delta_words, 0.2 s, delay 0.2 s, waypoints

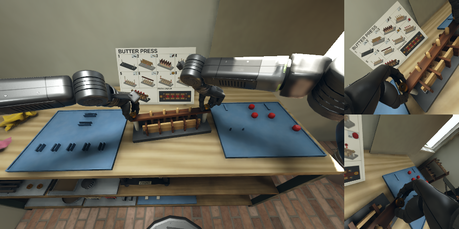R 146 374 415, 0 100 0, 87 0 49, 28, tips 14 24 125, 24 67 126, 7 67 125, -10 42 57, -22 42 52. L -168 375 365, 0 100 0, -19 0 -98, 27, tips 14 -26 124, 24 -68 126, 6 -67 125, -10 -42 56, -22 -42 50. Base. Head 6 37. Camera 497, -1 72 70, 100 1 0

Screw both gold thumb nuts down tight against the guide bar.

R left 1 down 2 near 1 ccw 51 open 2t502501500i499502499m500502500r500498507l501496507 L down 1 away 1 ccw 51 open 1t500501500i500499500m500500500r500502508l500502504 B500500500 E499501
